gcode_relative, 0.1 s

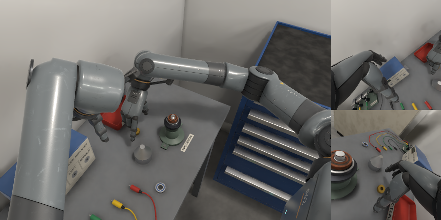R 624 -167 904, 1 0 -100, -12 99 0, 70, tips 16 -12 122, 29 105 124, 6 43 77, -13 41 66. L 605 41 1149, 0 0 -100, -100 0 0, 96, tips 17 13 122, 29 -106 123, 6 -107 125, -18 -107 121. Base. Camera 264 247 1633, 33 -55 -77, -85 -53 1

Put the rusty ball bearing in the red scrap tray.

T1 G91 G1 X-0.4 Y-0.2 Z2.9 A0.0 B0.0 C0.0 S70.3
T1 M100 (thumb) 0.3 2.3 0.3
T1 M100 (index) -0.3 -4.7 0.4
T1 M100 (middle) 0.0 1.0 -0.3
